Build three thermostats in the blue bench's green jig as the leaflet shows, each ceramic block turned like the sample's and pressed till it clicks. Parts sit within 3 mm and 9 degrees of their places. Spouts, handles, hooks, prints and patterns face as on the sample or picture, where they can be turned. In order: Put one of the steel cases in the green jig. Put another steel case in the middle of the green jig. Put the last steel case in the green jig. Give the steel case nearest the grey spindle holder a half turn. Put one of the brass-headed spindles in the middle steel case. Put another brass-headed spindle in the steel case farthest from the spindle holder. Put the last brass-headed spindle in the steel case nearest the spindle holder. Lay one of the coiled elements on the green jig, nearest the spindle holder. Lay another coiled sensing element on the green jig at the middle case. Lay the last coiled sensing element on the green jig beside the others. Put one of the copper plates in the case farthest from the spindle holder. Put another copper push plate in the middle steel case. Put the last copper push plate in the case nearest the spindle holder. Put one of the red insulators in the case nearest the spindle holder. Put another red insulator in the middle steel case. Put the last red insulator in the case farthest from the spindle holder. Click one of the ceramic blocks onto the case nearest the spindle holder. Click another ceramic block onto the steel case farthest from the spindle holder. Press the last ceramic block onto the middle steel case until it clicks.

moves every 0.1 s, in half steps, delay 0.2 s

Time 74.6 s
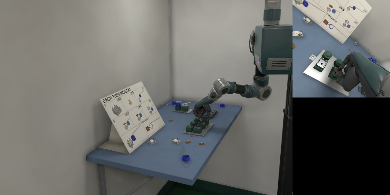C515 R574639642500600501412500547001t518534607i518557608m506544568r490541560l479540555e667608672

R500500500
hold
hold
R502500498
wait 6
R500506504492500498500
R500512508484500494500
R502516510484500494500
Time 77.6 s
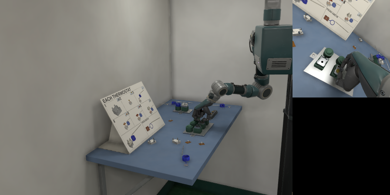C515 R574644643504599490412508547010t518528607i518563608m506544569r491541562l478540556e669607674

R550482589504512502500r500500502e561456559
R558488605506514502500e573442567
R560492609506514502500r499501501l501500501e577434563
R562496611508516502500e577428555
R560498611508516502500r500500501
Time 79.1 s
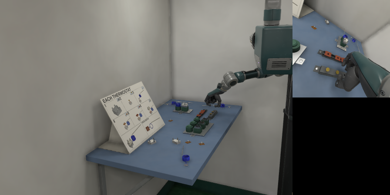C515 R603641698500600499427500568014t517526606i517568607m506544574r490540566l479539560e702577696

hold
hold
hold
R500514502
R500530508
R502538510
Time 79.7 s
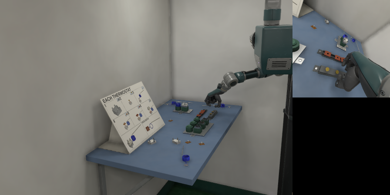C515 R603641698500600500427500568014t517526606i517568607m506544574r490540566l479539560e702577696

R500534508
R500526502
R500518500
R500510498
R500506498
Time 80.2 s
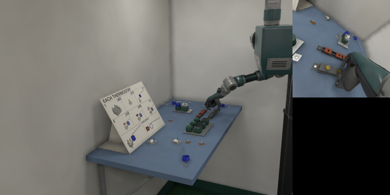C515 R604649700500600500427500568014t517526606i517568607m506544574r490540566l479539560e702579694

hold
hold
hold
Rt501505500i501495500
R500502500
Ri500495500
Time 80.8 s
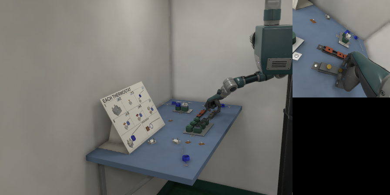C515 R604650700500600500427500568014t517526606i517567607m506544574r490540566l479539560e702580693

Rt500502500i500495500
hold
Rt500502500i501495500
Rt500503500i501495500
Rt500503500i501495500
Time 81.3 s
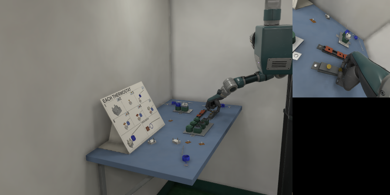C515 R604651700500600500427500568005t518532606i518560608m506544574r490540566l479539560e702580693

Rt500500499i500499499
R500500498t500502498i500498498m500500498r500500498l500500498
R500494498m500500497r500500497
R500484496t500503499i500497499m500500497r500500497l500500497
R500472496m500500497r500500497e502484514
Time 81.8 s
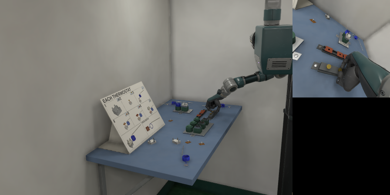C515 R604651700500600500427500568002t517533606i519557608m506544573r490540565l479539559e702580693

R498462494m500500497r500500497l500500498e500482518
R490452480500498500500m500500497l500500498e494488516
R479444456500496500500e484502512
R465448429500494500500i501496498m500500498r500501499l500501498
R454458407500490500500
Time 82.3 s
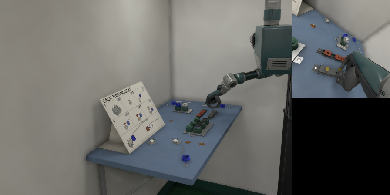C515 R603642698500600500426500568001t517534606i518557608m507544568r490540561l479540555e702577696

R448472393500490500500
R444480391500488500500r499501499
R444488389500488498500
R444492391500488500500e417570450
R444498389500490500500e417564442
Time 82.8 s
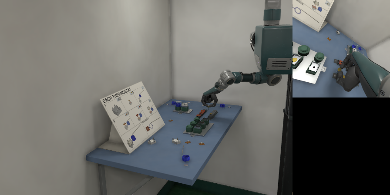C515 R590633674500600500421500561001t517534606i519557608m507544566r490541559l478541554e689591691

R444502391500490500500
R442506389500488500500
R444512391500488500500
R450518399500490500500
R456522413500492500500e447520447
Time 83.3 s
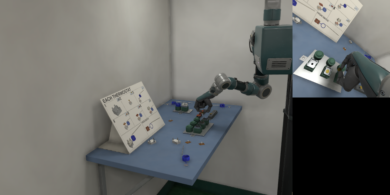C515 R574634643500600500414500552001t517534606i519557608m507544566r490541559l478541554e665609672

R467526435498494500500e463510467
R479528456498494500500e480506480
R492524478
R498516490
R500508496
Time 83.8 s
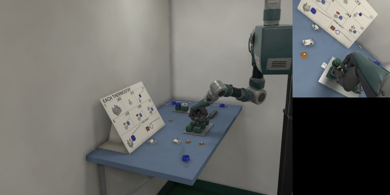C515 R566639629500600500412500547001t517534606i519557608m507544566r490541559l478541554e656611663

hold
R502502498
hold
hold
hold
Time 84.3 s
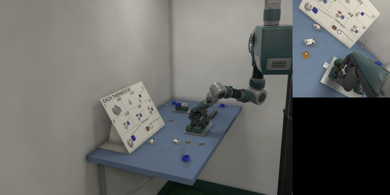C515 R566641628500600500411500547001t517534606i519557608m507544566r490541559l478541554e656612662

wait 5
R502504500496500506500
R504510502492500510500
R504514504492500510500
R504514502494500508500
R500512500
R500510498
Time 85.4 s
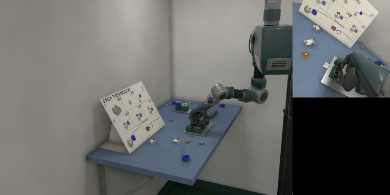C515 R566643629495600496412498547001t517534606i519557608m507544566r490541559l478541554e660611664

R500506498
R502506498
hold
hold
hold
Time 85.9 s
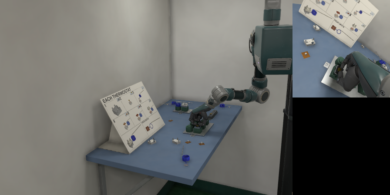C515 R566645629493600495412497547001t517534606i519557608m507544566r490541559l478541554e661611665

R500498498t501502499i500497498
R500496498t500501500i500499500
Rt500499500i500501500
Rt500498500i500502500
R502494498t500497500i500503500
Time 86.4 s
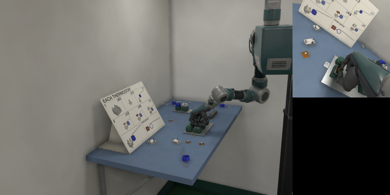C515 R566645629494600495412497547001t518534606i518557608m507544566r490541559l478541554e661611665

R504488500t499493500i499509500m500500504r500499503l500500502
R510480516500502500500m500500506r500499505l500500503
R521478536502506500500t500497500m500500506
R535480561502508498500l500500502e533482545
R548484581502510498500m500500502r500500502l500500502
